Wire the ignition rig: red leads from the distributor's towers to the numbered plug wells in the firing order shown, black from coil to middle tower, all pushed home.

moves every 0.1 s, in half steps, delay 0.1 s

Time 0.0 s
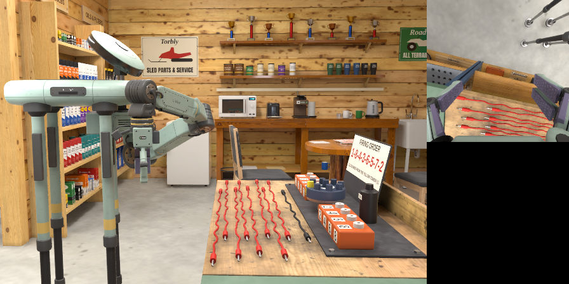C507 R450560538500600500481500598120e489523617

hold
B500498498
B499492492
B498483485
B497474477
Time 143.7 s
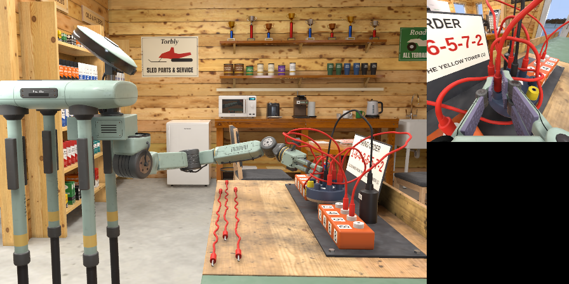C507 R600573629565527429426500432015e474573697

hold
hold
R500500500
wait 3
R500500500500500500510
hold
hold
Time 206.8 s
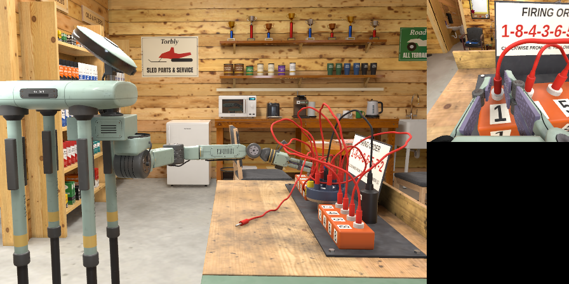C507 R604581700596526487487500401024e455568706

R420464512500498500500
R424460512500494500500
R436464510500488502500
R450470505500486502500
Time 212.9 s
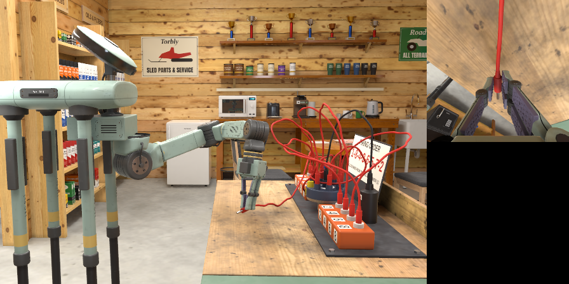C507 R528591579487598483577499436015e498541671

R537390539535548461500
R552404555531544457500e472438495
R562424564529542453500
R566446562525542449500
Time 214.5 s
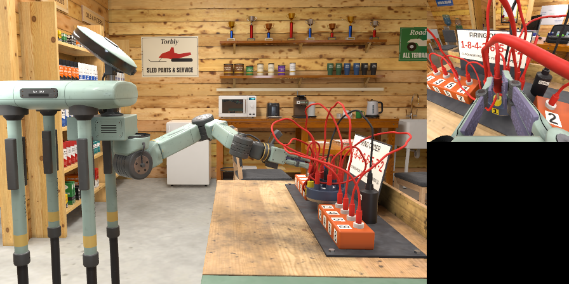C507 R582561611592525529530500405015e492535677

hold
R502504502
hold
hold
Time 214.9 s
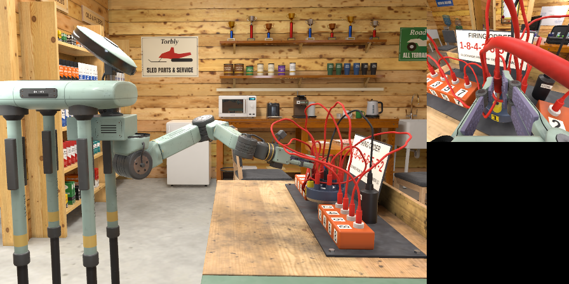C507 R585561612592525529530499405015e492536677

hold
R498492502502506500500
R494484502502512500500e479486523
R484488500500520500500
R478500497500526500500
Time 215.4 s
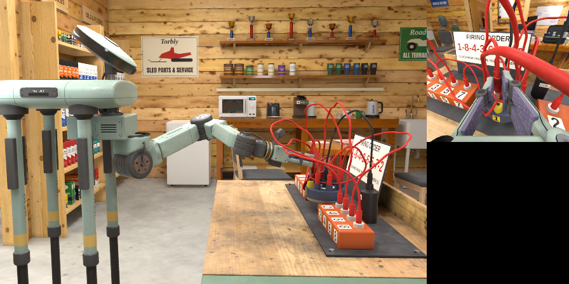C507 R584559612594525524525500403015e490535679

R484522496500528500500
R494534500500524500500
R508528504500516500500
R520514505
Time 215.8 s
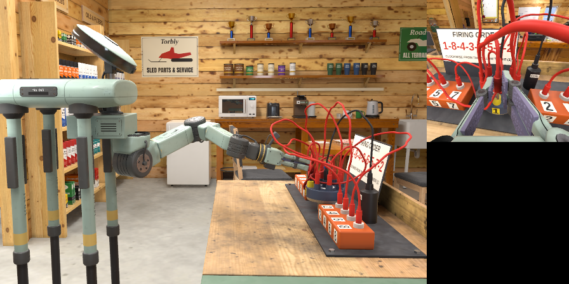C507 R581563612596525509509500400015e483538687

R530504505e508500494
R532502505
R532500505
R524500505
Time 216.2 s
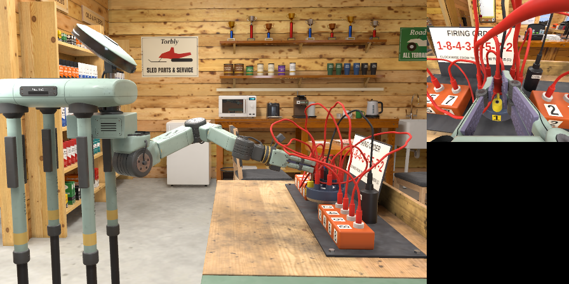C507 R587565613597525505506500400015e483540688

R504498502
R484494500
R476490499
R480486501
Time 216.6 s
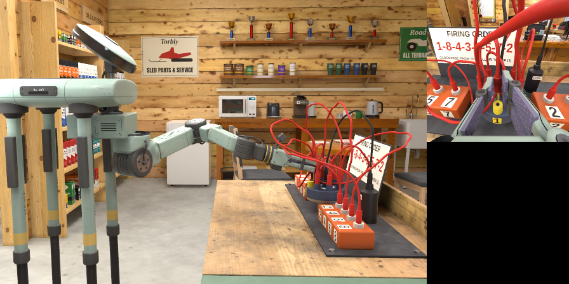C507 R587564613597525505505500400015e483540688

R488492498
hold
hold
R502500500
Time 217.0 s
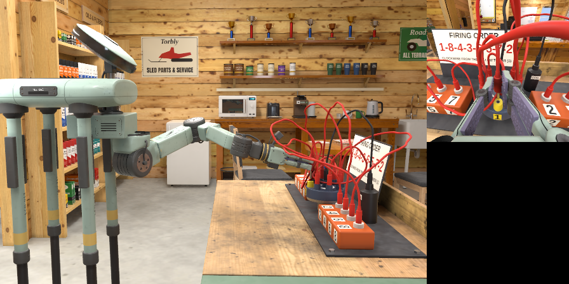C507 R585563613597525506506500400015e482539688

hold
hold
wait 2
R500504500
R500510500
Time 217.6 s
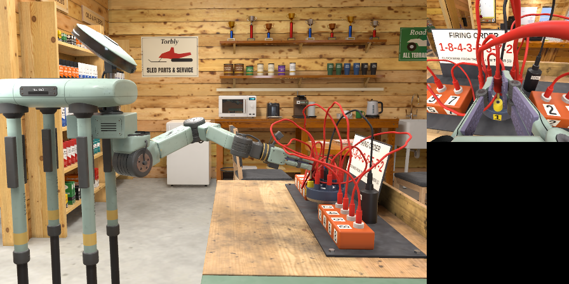C507 R585562613597525505506500400015e482539688

R500520500e502506500
R500526500e504508498
R500534500e506512498
R500538500e508518498
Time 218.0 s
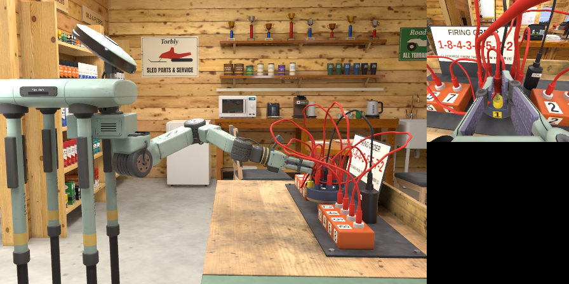C507 R585567613597525506506500400015e482540688

R500540500e506522502
R500546500e508528500
R500548500
R502554502
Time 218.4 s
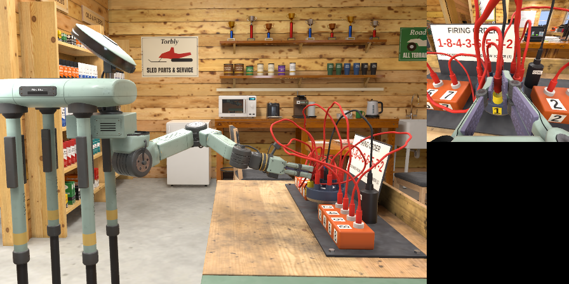C507 R584570613598521506506501400015e483544689

R502558502
hold
R502526502
R502516502
